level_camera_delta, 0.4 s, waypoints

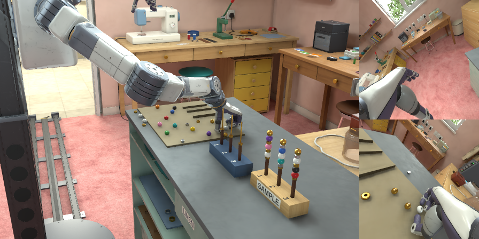R 174 588 1350, 1 100 0, 82 -1 58, 15, tips 17 26 106, 17 68 107, 6 44 74, -10 40 66, -21 39 60. L -164 206 1893, 0 100 0, -79 0 -61, 96, tips 15 12 123, 21 -106 124, 4 -106 125, -13 -107 122, -28 -104 102. Base. Camera 591, 0 37 93, 100 0 0

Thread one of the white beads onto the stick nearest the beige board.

R500500500500500500495t500505500i500495501m500500499r500500500l500500499 L501500500 B500500500
